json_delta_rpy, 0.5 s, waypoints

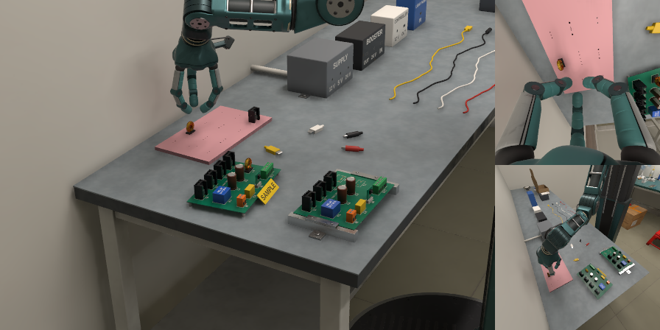R 570 75 93, 6 2 -100, -49 87 -1, 22, tips 0 -19 152, 16 9 153, -17 10 153. Base. Camera -13 1522 763, 27 -84 -47, -96 -29 -4

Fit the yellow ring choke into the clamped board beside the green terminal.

{"arm": {"position": {"x": 30.2, "y": -27.4, "z": -33.4}, "rotation": {"roll": -1.1, "pitch": 3.5, "yaw": 14.2}, "index": {"index_x": -0.3, "index_y": 0.4, "index_z": 0.0}, "middle": {"middle_x": -0.2, "middle_y": -0.2, "middle_z": 0.0}}}
